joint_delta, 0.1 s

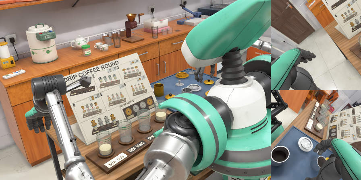R joints 89 85 -69 98 126 -88 -70, 430 -360 138, 0 1 -100, 9 100 1, 68, tips 15 5 124, 24 88 126, 6 88 125, -10 40 66, -21 39 59. L joints 114 114 -69 124 98 -84 11, 349 447 243, 0 0 -100, -100 1 0, 96, tips 15 12 123, 21 -106 124, 4 -106 125, -13 -107 122, -28 -104 102. Torso joints 200. Base. Camera -327 652 685, 72 -55 -43, -63 -77 -7

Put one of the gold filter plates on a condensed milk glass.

R484496503412490458424499t500500500i500500500m501500500r500500500l500500500
